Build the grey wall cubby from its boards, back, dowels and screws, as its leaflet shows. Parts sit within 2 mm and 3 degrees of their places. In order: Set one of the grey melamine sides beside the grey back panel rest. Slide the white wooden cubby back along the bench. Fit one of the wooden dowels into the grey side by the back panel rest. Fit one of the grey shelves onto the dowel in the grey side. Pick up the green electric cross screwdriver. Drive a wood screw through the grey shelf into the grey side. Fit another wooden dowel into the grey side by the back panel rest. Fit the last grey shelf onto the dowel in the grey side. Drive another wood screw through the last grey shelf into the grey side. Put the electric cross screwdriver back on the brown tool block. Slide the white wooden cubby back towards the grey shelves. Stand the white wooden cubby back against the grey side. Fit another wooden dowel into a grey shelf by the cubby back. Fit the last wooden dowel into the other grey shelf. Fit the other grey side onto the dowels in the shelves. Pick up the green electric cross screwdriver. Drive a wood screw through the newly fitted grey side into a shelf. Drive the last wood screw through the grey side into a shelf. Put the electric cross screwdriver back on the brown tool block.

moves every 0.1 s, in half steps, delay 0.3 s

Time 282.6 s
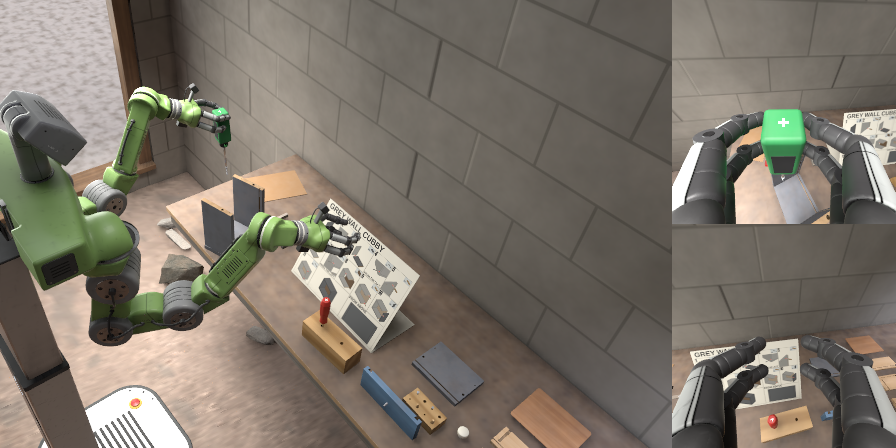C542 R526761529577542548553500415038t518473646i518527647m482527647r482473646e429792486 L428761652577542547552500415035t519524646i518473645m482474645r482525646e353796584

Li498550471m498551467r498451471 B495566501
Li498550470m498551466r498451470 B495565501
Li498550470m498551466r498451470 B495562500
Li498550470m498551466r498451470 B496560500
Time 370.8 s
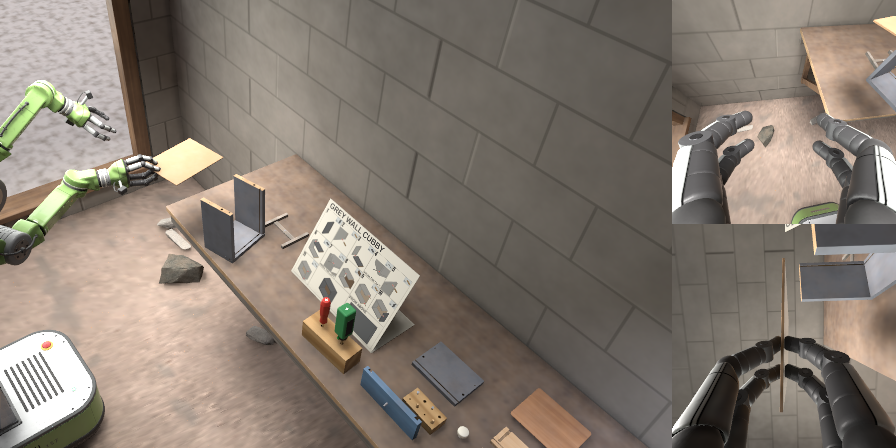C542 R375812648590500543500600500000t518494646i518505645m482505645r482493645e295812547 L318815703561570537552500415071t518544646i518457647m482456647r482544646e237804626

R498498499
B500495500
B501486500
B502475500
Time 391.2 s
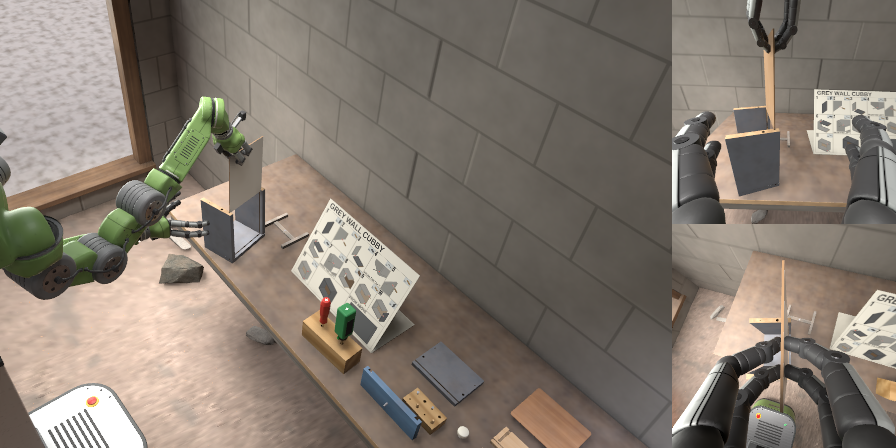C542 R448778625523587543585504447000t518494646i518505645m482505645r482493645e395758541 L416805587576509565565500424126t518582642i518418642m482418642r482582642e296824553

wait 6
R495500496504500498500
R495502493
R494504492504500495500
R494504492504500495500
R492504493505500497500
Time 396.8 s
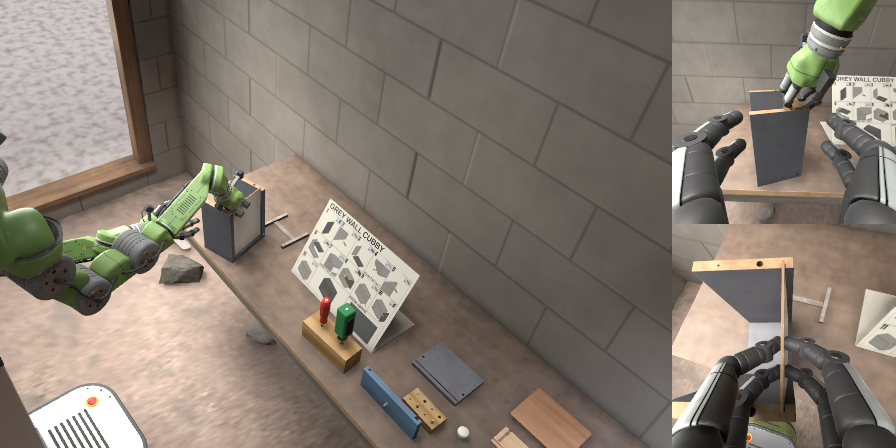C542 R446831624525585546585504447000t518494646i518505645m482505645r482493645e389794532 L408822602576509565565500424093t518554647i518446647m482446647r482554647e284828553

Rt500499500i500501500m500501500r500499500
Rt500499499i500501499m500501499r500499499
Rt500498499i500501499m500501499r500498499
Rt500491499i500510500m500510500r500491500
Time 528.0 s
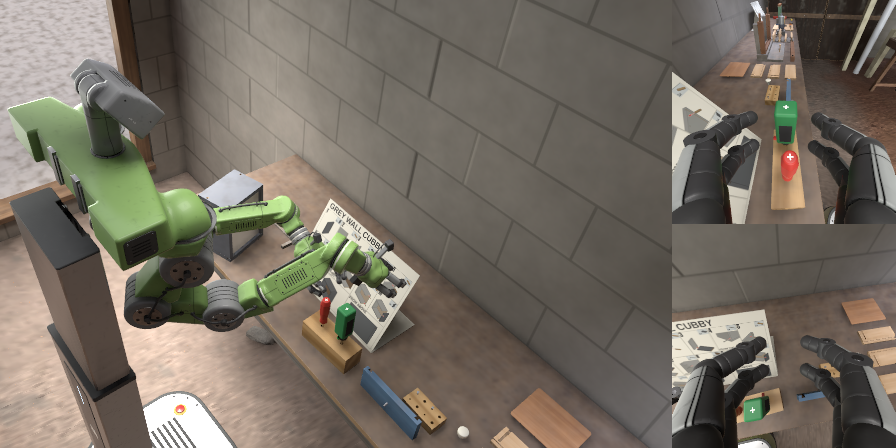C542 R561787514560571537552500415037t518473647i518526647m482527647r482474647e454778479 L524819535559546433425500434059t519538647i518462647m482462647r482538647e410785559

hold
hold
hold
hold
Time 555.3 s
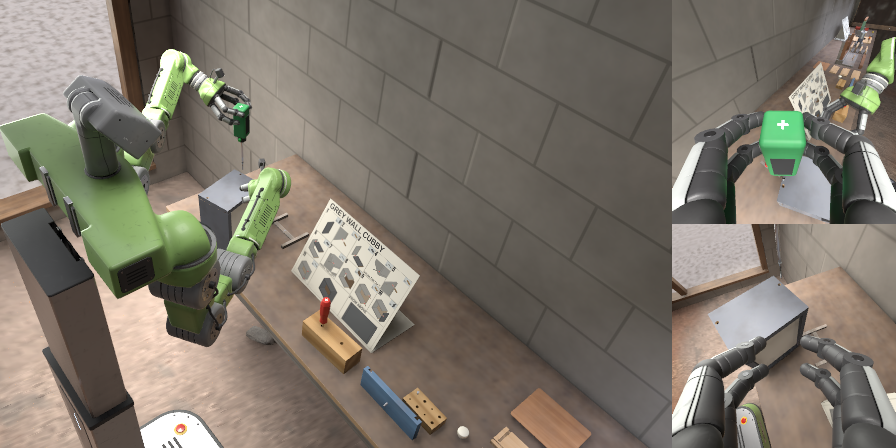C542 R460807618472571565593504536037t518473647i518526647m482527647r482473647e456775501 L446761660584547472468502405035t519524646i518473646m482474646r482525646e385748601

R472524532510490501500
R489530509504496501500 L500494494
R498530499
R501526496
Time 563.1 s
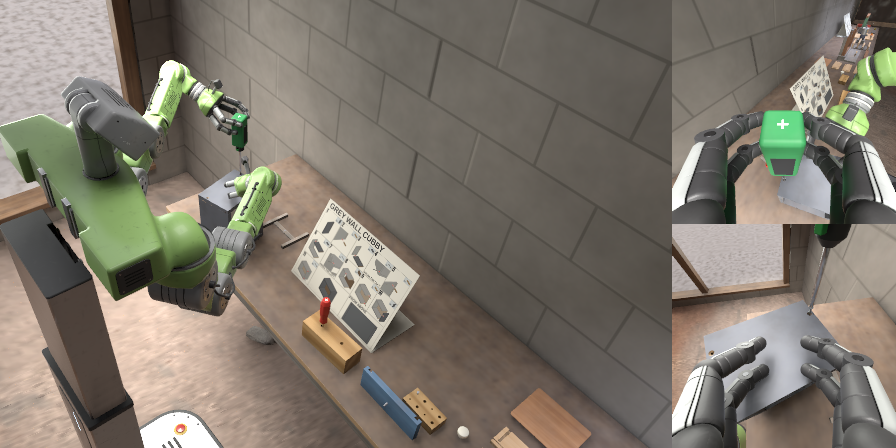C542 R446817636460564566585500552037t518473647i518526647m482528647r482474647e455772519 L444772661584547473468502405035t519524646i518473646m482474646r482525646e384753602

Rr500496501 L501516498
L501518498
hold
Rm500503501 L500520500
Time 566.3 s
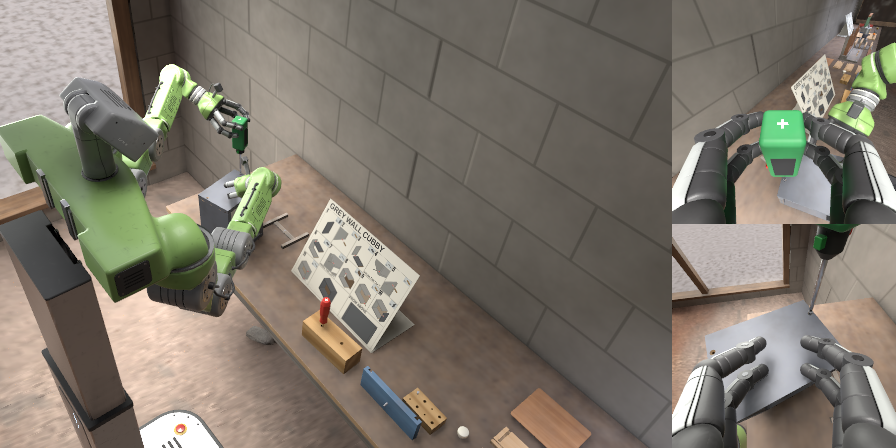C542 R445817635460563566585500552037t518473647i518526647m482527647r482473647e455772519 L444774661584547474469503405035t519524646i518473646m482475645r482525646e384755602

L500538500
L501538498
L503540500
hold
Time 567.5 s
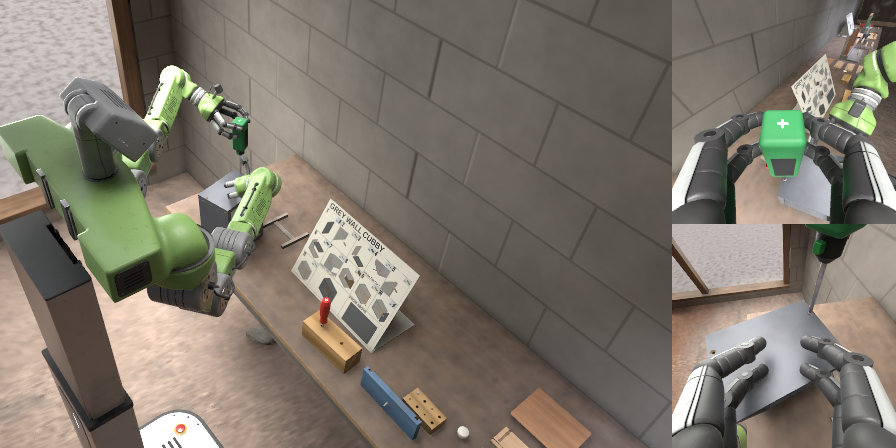C542 R446817635460563566586500552037t518473647i518526647m482526647r482473647e455772519 L445776661585547474469503405035t519524646i518473646m482475645r482525646e384756602

hold
Rr500500501
hold
hold
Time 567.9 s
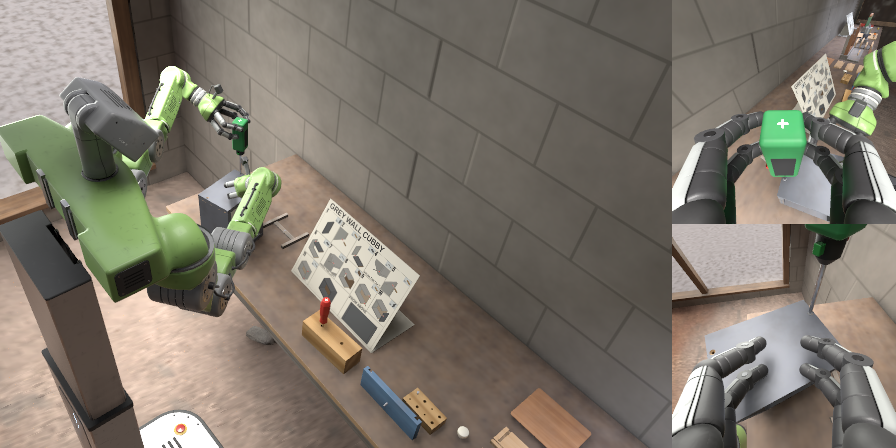C542 R446817635460563566586500552037t518473647i518526647m482526646r482473646e455772519 L445776661585547474469503405035t519524646i518473646m482475645r482525646e384756602

hold
hold
hold
hold
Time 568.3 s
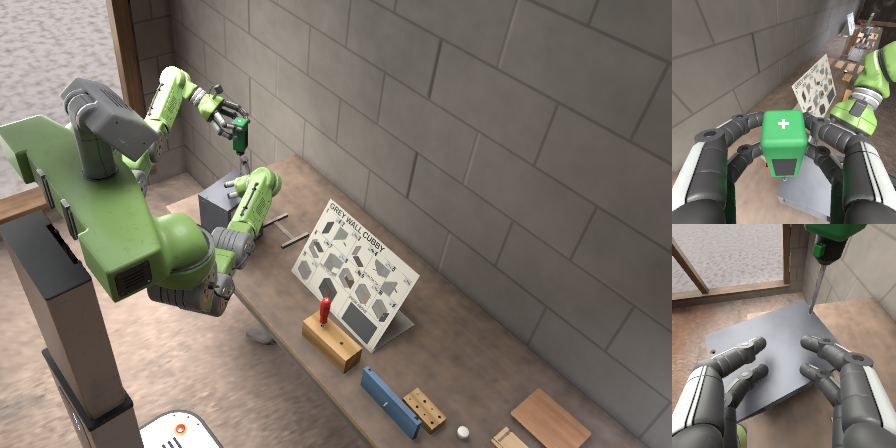C542 R446817635460564566585500552037t518473647i518526647m482526647r482473647e455772519 L445776661585547475470503405035t519524646i518474646m482475645r482526646e384756602

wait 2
Rm500499500
Rm500499500
Rm500499500r500501500 L501532498
Rm500500501 L500526500
Rm500500501 L500518500
Rm500500501 L498512499
Rm500501500 L498502499
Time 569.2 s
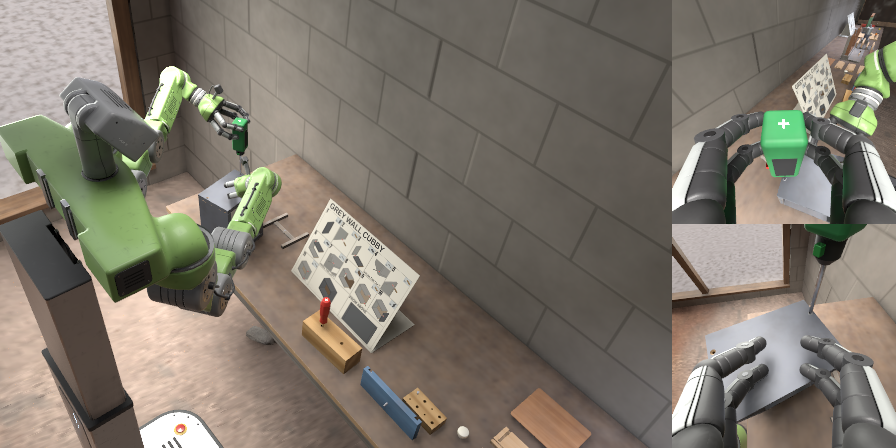C542 R446817635460564566585500552037t518473647i518526647m482526647r482473647e455772519 L445776661585547475470502405035t519524646i518474645m482475645r482526646e384756601

Rm500501500 L498488499
Rm500502500 L498468499
Rr500503500 L500442497
Rm500503501r500504500 L500434497
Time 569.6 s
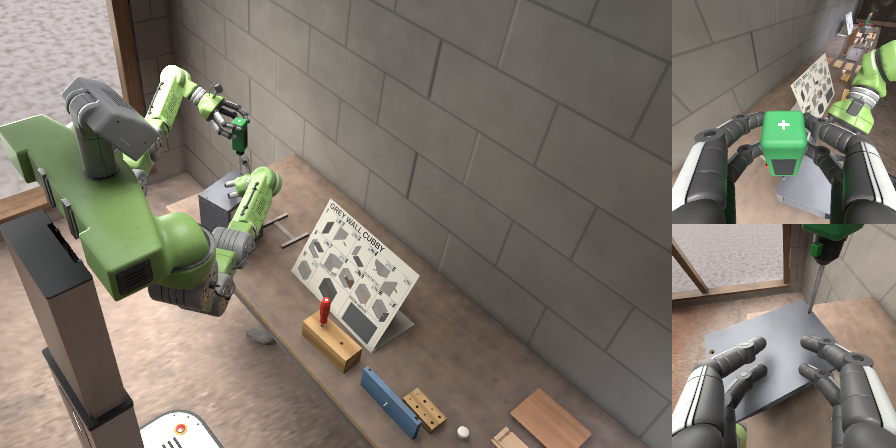C542 R446817636460564566585500552037t518473647i518526647m482525646r482471647e455772519 L444776661584547473469501405035t518525646i518474646m482475645r482526646e384755602

L500458497
R500518494m500503501
Rm500503501r500504500 L500500497
hold
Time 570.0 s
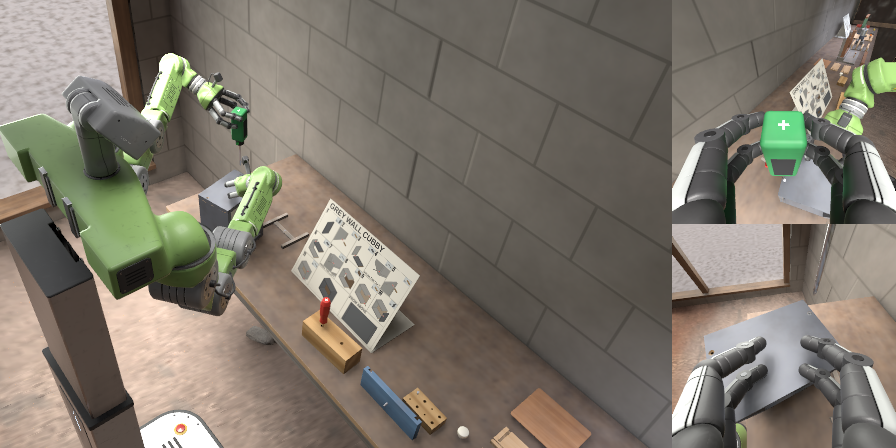C542 R446817636460564565585501552037t518473647i518526647m482525646r482472646e455772519 L444765661584548473468502405035t518525646i518474646m482475645r482525646e384749602

Rm500503502
Rm500504502
Rr500504501
Rr500505500
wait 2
Rm500504501
hold
R501514496m500505501 L510498488498492499500
R501502496e500500503 L529496470497476497500e505568449
R501492496 L541494453498466496500
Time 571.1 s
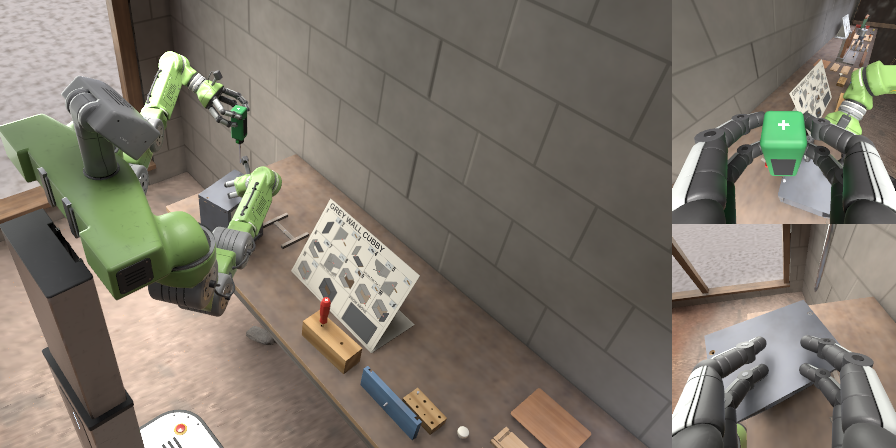C542 R446817636460564566585500552037t518473647i518526647m482526647r482473647e455772519 L444764661584548472468502405035t518525646i518474646m482475645r482525646e384748603

R501482493 L544490446498464496500
R502470491m500502501r500498500 L548488438498462496500
R503458487501502498500m500498500r500497500 L563500425498456496500
R506452481501506498500m500497499r500497500 L576512415501452496500
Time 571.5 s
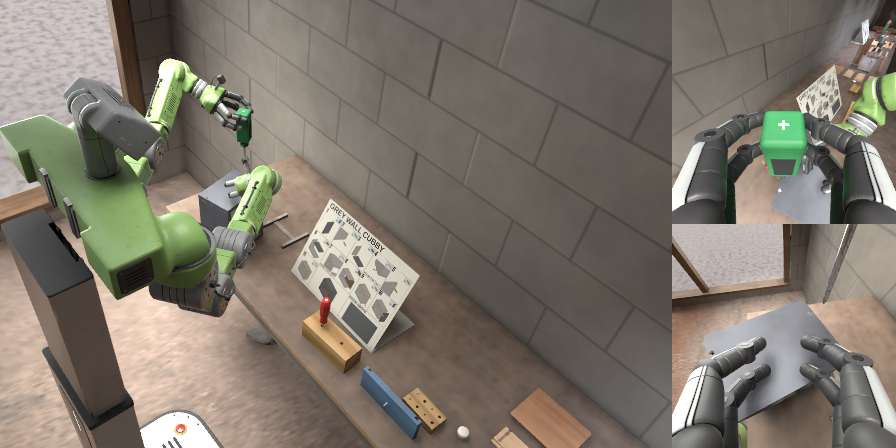C542 R446817636460565565585501552037t518473647i518526647m482528647r482476647e455772519 L449765657588546485483501401035t518525646i518474646m482475645r482525646e385760592

R524462457503516500500m500497499 L579518415503454497500
R548480423504530498500 L572522423504460498500
R566488399505538497500 L563522430503462497500
R577486387507538498500 L552518437498460496500
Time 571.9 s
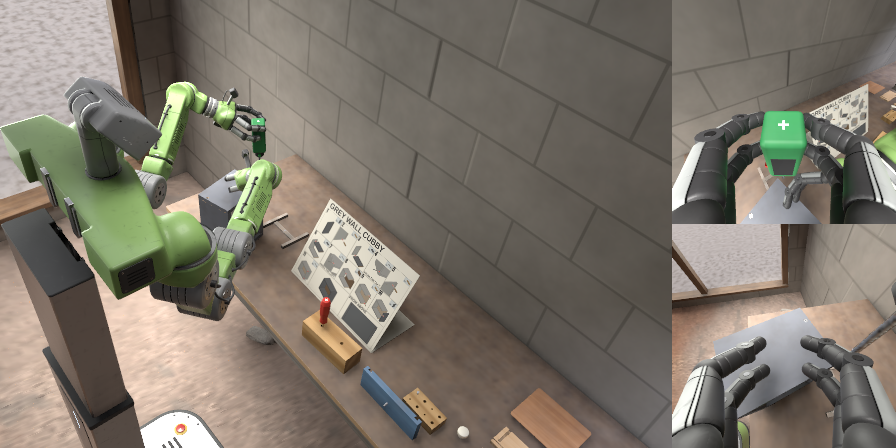C542 R447809634462564566587500550037t518473647i518526647m482529647r482474647e455771516 L464765643589544515516501401035t518525646i518474646m482475645r482525646e389776569

R580482387506534500500 L532508454497468497500
R578476395504528498500 L513502479498484499500
R574468408501520498500 L501502496
R571462418500514500500
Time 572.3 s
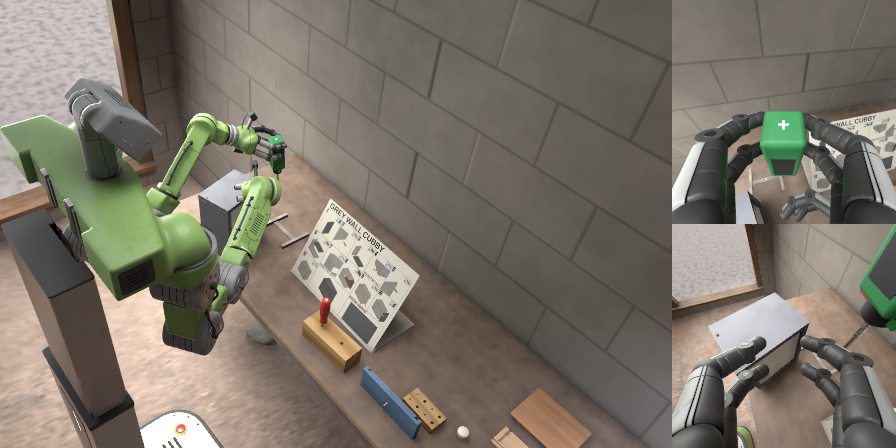C542 R461805615481562576596497527037t518473647i518526647m482527647r482474647e452781494 L478769629580542542546501411035t518525646i518474646m482475645r482525646e390785550

R570454426500508500500
R567448429
R567440431497502500500
R568436434496504502500
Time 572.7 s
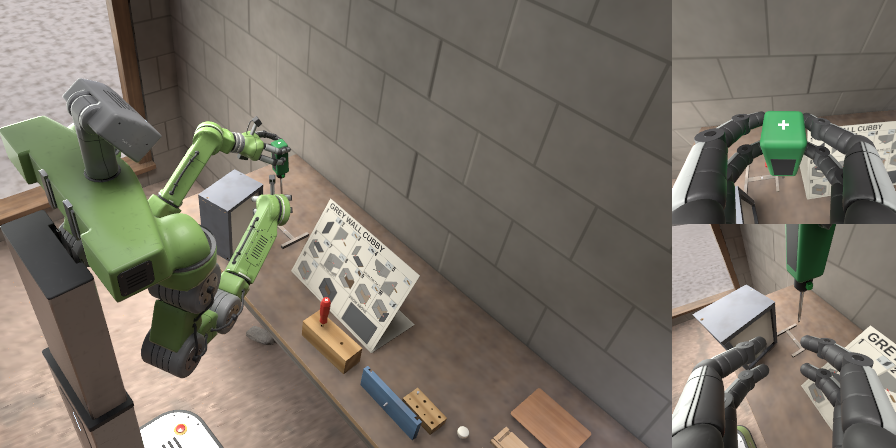C542 R478798594494560580599496511037t518473647i518526647m482527647r482474647e451783477 L479770627577542547552500415035t518525646i518474646m482475645r482525646e390786547

R569436436496506502500
R571434437494508500500e516482500 Le512524516
R575434435493514502500 L498498499t501463481i499550470m499550469r499450470
R580434432493520505500
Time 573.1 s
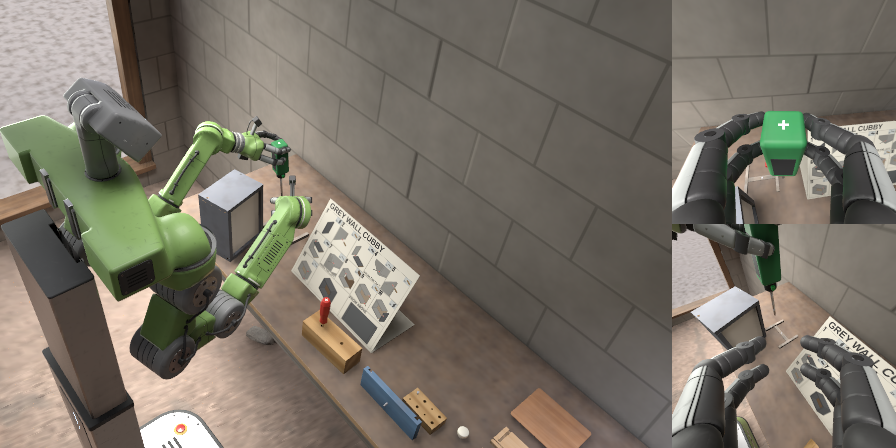C542 R493785580496561579600497508037t518473647i518526647m482527647r482474647e454778472 L479770627577542547552500415035t518525646i518474646m482475645r482525646e390786547

R583436426493528505500
R585438420492538503500
R587440414492546503500
R590446411492554503500
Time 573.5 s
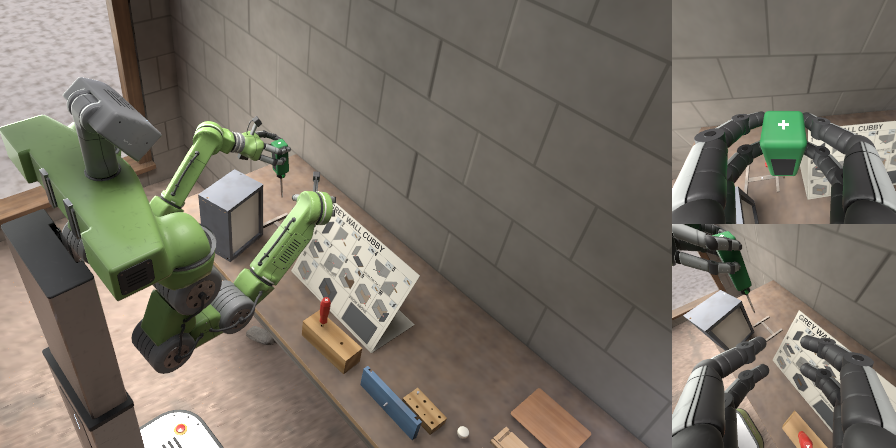C542 R510771566502564577600499498037t518473647i518526647m482527647r482474647e461774473 L479770627577542547552500415035t519525646i518474646m482475645r482525646e392789549

R590452411492558503500
R585458415493560502500
R563470436494546500500
R530486468497524500500
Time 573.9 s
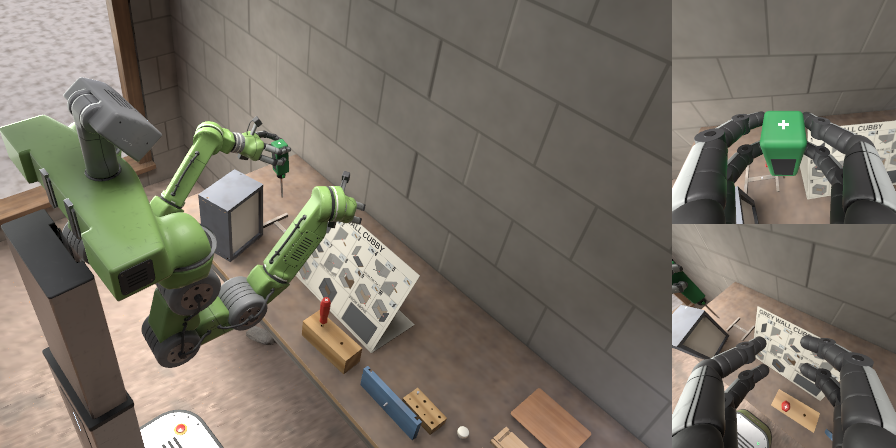C542 R529759548525568569594501465037t518473647i518526647m482527647r482474647e468770473 L479770627577542547552500415035t519525646i518474646m482475645r482525646e392789549

R506496490498508499500
hold
hold
hold
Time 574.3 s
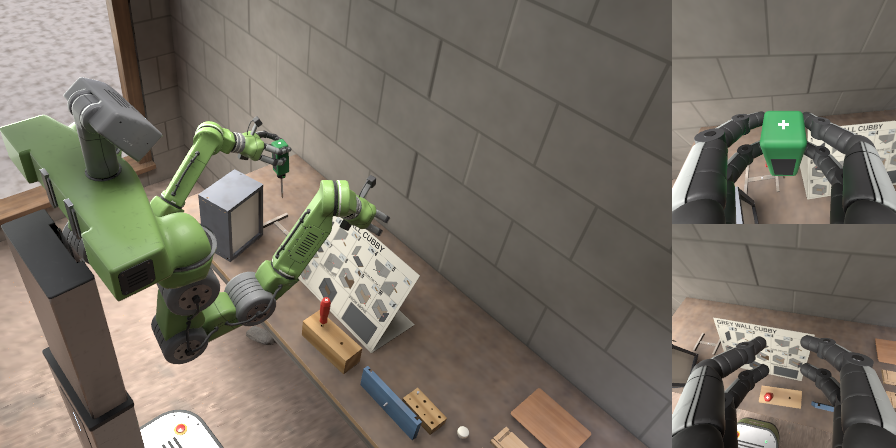C542 R544753535543571556578501438037t518473647i518526647m482527647r482474647e472766473 L480770627577542547552500415035t519525646i518474646m482475645r482525646e392789549

hold
L497496497
hold
hold
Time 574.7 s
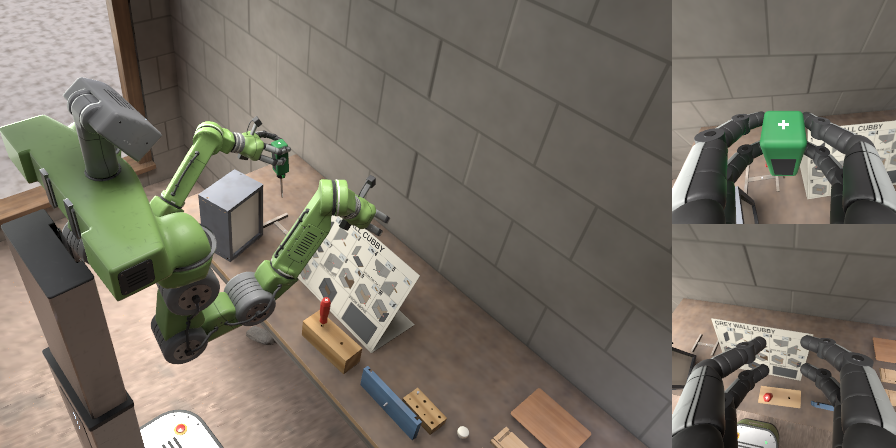C542 R544753535544571555578500437037t518473647i518526647m482527647r482474647e472766474 L479770627577542547552500415035t519525646i518474646m482475645r482525646e392789549

hold
B500497500
B500488500
B499475500
B498463500
B498454500
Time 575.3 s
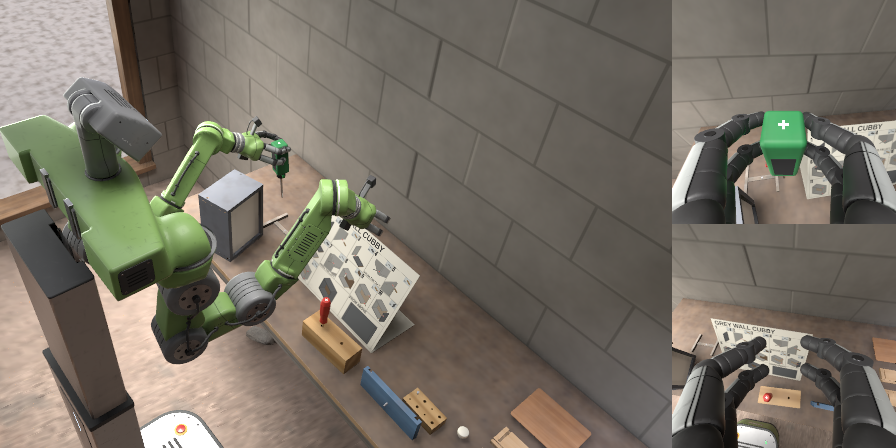C542 R544753535544571555578500437037t518473647i518526647m482527647r482474647e472766473 L479770627578542547552500415035t519525646i518474646m482475645r482525646e392789548

B498448500
L502496491 B498446500
B498449500
B498455500
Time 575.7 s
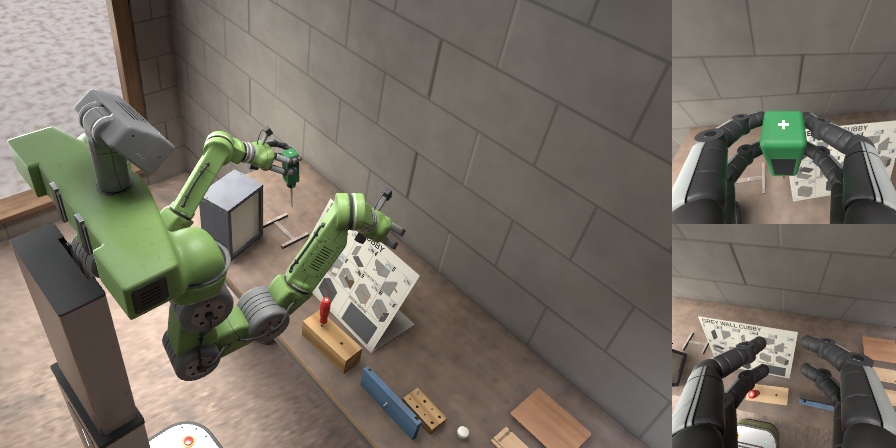C542 R555753521544571555578500437037t518473647i518526647m482527647r482474647e482766462 L490770613578542547552500414035t519525646i518474646m482475645r482525646e401789537

B498464500
B499476500
B500489500
hold
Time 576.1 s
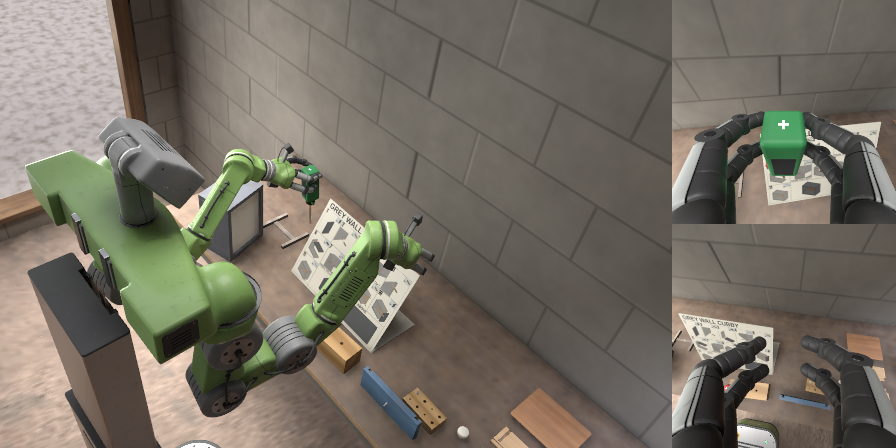C542 R569753503544571556578501437037t518473647i518526647m482527647r482474647e496766445 L505770595577542547552501415035t519525646i518474646m482475645r482525646e415789520

L492500506498500499500
R495498503
hold
hold
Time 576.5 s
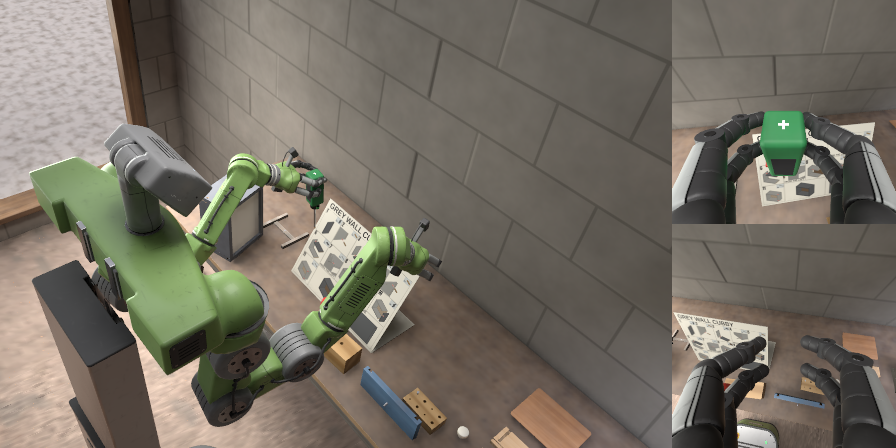C542 R571753501544571555578500437037t518473647i518526647m482527647r482474647e500766440 L507770593577542547552500415035t519525646i518474646m482475645r482525646e419789515

L527506460502510501500
L551520433500522503500
L556526424500526503500
L556524424500526503500
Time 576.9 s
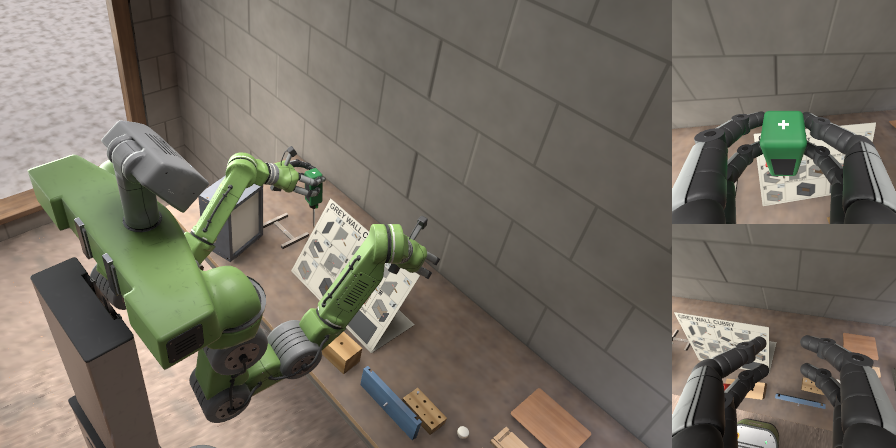C542 R571753501544571555578500437037t518473647i518526647m482527647r482474647e500766440 L507770592578542546551500414035t519524646i518474646m482475645r482525646e419789515

L555524421500524503500
L555524418500524503500m500550468
L555522415502522501500
L553522414502522501500
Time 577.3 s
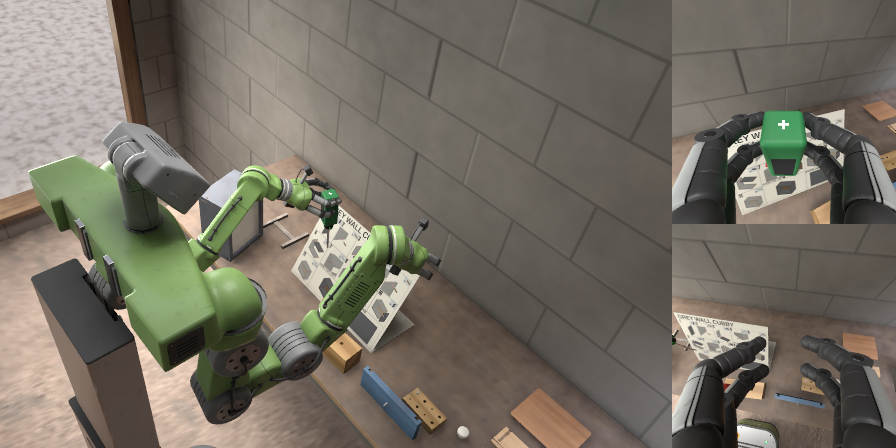C542 R571753501544571555578500437037t518473647i518526647m482527647r482474647e500766440 L521776575584544531535501406035t519525646i518474646m482475645r482525646e421791512

L555524412502520501500
L556526414502520501500
L558528412500520500500
L559532411500518500500
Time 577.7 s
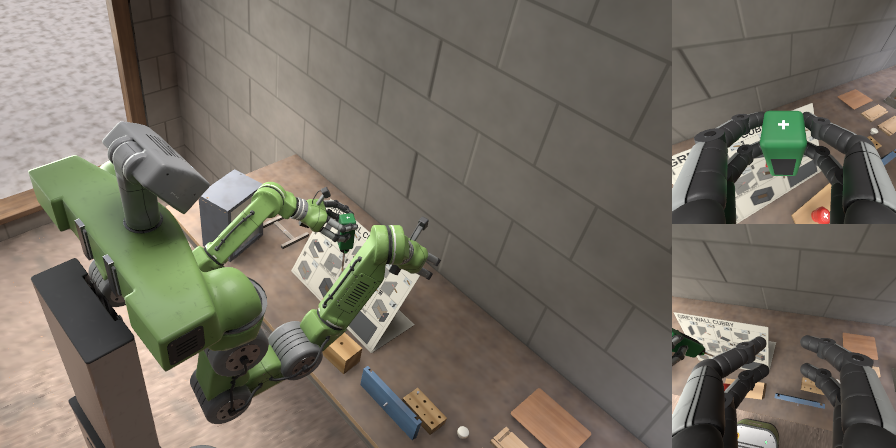C542 R571753501544571555578500437037t518473647i518526647m482527647r482474647e500766440 L534782557587546518519503402035t519525646i518474646m482475645r482525646e423792509

L564534408501518498500
L568540403500520500500
L574546400500522500500
L579550397500522500500
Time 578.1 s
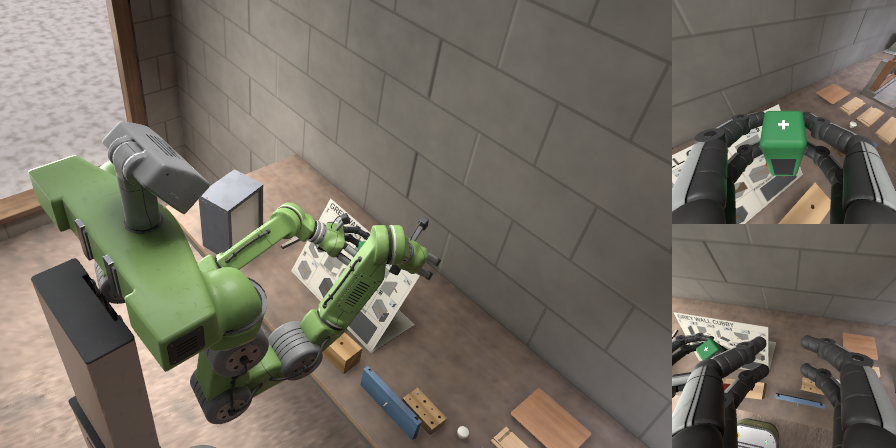C542 R571753501544571555578500437037t518473647i518526647m482527647r482474647e500766440 L548790537588546506505504400035t519525646i518474646m482475645r482525646e427793506

L586556395500522500500
L590558393500524500500
L589558397497524500500
L587556403497524500500
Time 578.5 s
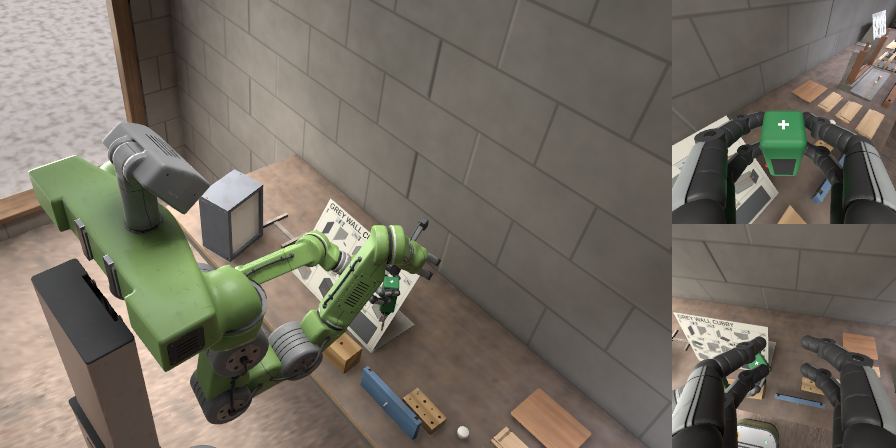C542 R571753501544571555578500437037t518473647i518526647m482527647r482474647e500766440 L565801515588547493489504401035t519525646i518474646m482475645r482525646e436793503

L580554411499522502500
L570546423499518502500
L540524458500510500500
L508504488500504500500
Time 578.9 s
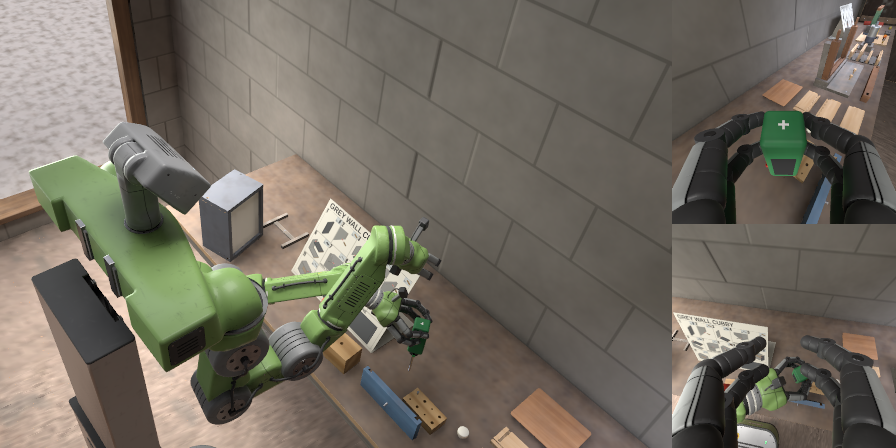C542 R572753501544571555578500437037t518473647i518526647m482527647r482474647e500766440 L586815492585547476472503404035t519525646i518474646m482475645r482525646e453789500

hold
L493492505
hold
hold
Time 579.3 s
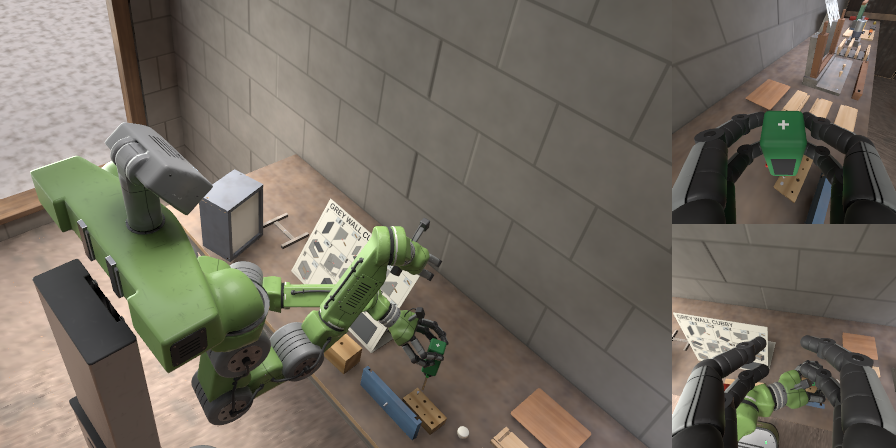C542 R572753500544571555578501437037t518473647i518526647m482527647r482474647e500766440 L594820484582548470465502406035t519525646i518474646m482475645r482525646e464783498

hold
hold
L496496502
hold
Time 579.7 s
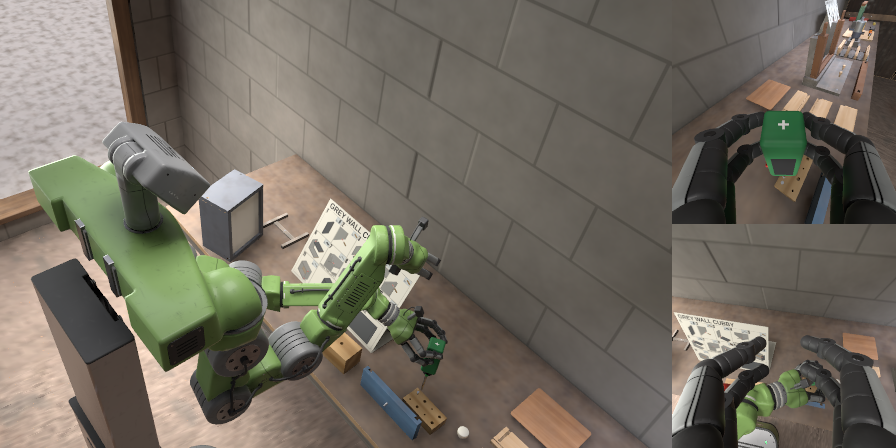C542 R571753501544571555578500437037t518473647i518526647m482527647r482474647e500766440 L593820484583548470465502406035t519525646i518474646m482475645r482525646e464783499

hold
L496496502
hold
hold
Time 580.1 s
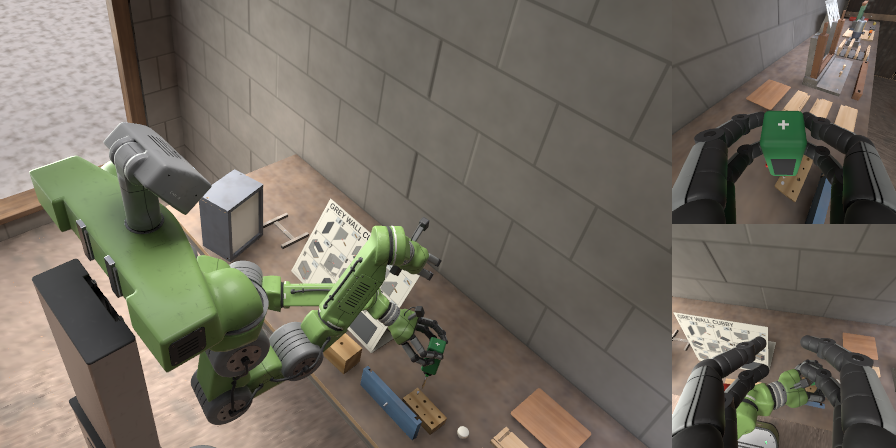C542 R571753501544571555578500437037t518473647i518526647m482527647r482474647e500766440 L594820484583548470465502406035t519525646i518474646m482475645r482525646e464783499

hold
hold
hold
hold
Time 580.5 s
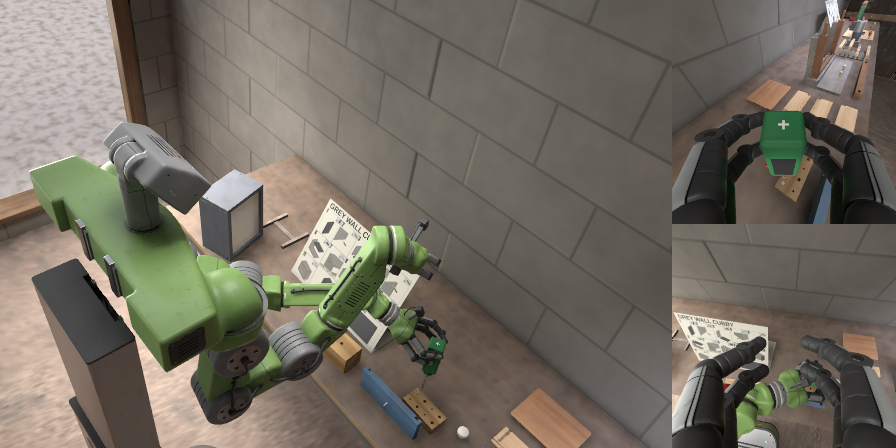C542 R572753501544571555578500437037t518473647i518526647m482527647r482474647e500766440 L594820484583548470465502406035t519525646i518474646m482475645r482525646e464783499

hold
L493504502e502490501
L490512505
L488516508
L486516507
hold
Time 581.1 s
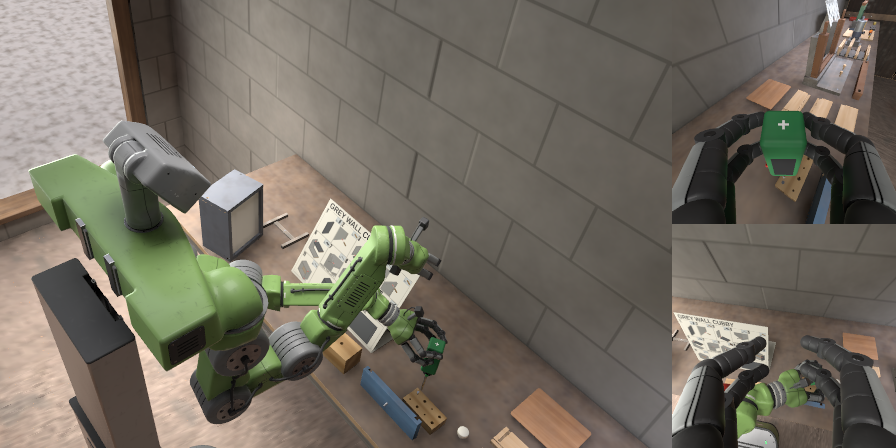C542 R572753501544571555578500437037t518473647i518526647m482527647r482474647e499766439 L593821485583548470465502406035t519525646i518474646m482475645r482525646e464783499

hold
hold
hold
hold
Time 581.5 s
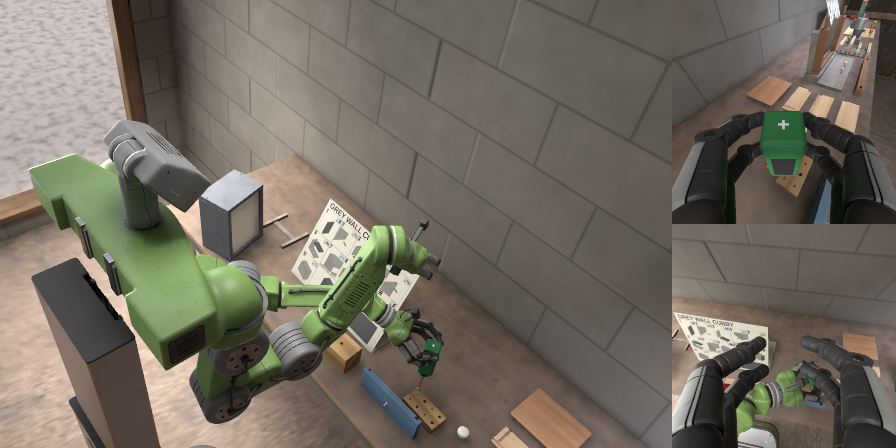C542 R571753501544571555578500437037t518473647i518526647m482527647r482474647e499766439 L592824486583548471465502406035t519525646i518474646m482475645r482525646e463784499

hold
L494496500
hold
L494496500
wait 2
L497498500
L497502500
L497504500
L496506499
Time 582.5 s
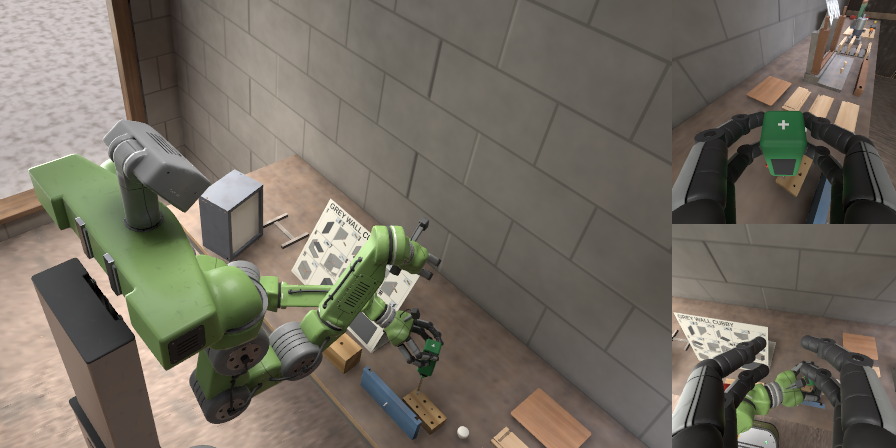C542 R571753501544571555578500437037t518473647i518526647m482527647r482474647e499766439 L592824486583548470465502406035t519525646i518474646m482475645r482525646e463784499

L496506499
L496510499
L497506500
L497506500500500500500
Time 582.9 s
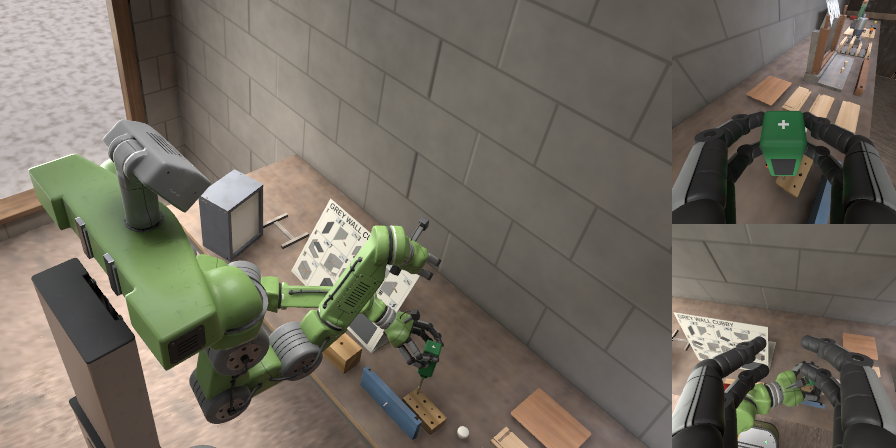C542 R571753501544571555578500437037t518473647i518526647m482527647r482474647e499766439 L592825486583548470465502406035t519525646i518474646m482475645r482525646e463784499

hold
hold
L494506500
hold
